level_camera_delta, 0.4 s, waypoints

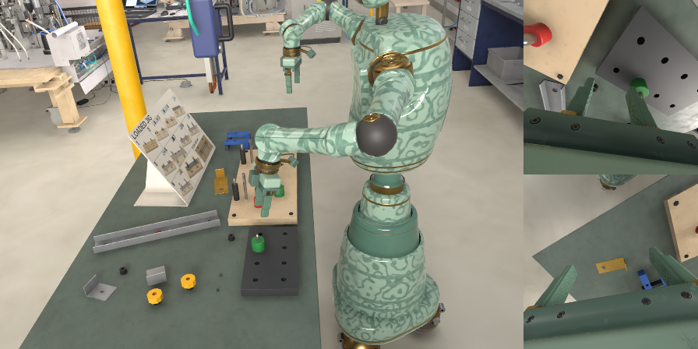R 78 615 1742, -1 100 0, -32 0 -95, 110. L -58 724 1056, -20 98 -4, 30 2 -95, 49. Base. Camera 1693, -4 50 86, 100 8 0

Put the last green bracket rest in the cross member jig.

R500500500 L480500424500483500500 B500500500
